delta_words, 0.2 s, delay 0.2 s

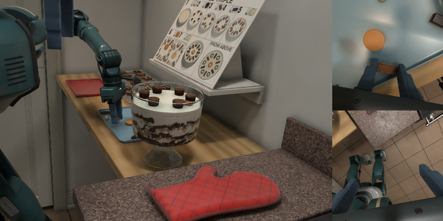R -171 92 582, 0 100 1, 10 1 -99, 110. L -143 453 1113, 14 99 -4, -25 0 -97, 35. Camera 487, 2 35 94, 100 -7 0

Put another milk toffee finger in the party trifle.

L right 18 up 73 near 16 ccw 1 close 2
